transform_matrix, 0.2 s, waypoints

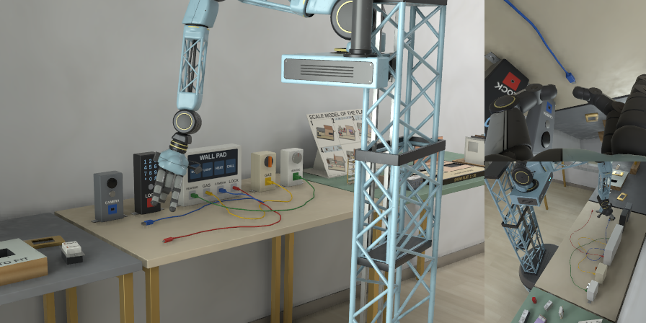R 628 271 76, 20 29 -94, -76 65 3, 26, tips 0 -26 158, 30 124 157, 0 23 160, -30 125 157. Base. Camera -912 1798 638, 60 -77 -20, -79 -62 1
matrix: -0.618 -0.759 0.205 0.628 -0.704 0.651 0.285 0.271 -0.350 0.032 -0.936 0.076; gripper: 0.026; thumb: 0.000 -0.026 0.158; index: 0.030 0.124 0.157; middle: 0.000 0.023 0.160; ring: -0.030 0.125 0.157
base: 0.000 0.000 0.000

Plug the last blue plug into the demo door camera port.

matrix: -0.505 -0.851 0.146 0.626 -0.788 0.523 0.326 0.284 -0.354 0.049 -0.934 0.075; ring: -0.030 0.126 0.157
